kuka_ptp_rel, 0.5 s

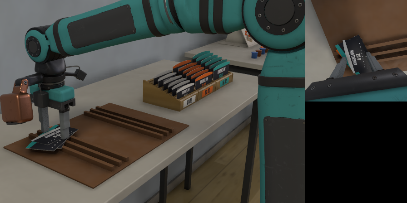R joints 2 2 105 0 72 -90, 668 -20 27, -1 0 -100, -100 3 1, 60. Camera 16 602 430, 48 -81 -34, -86 -51 2

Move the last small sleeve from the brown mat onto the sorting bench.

PTP_REL {A1 0.04, A2 -0.11, A3 0.16, A4 -0.09, A5 -0.27, A6 -0.01}
GRIP(54.5)
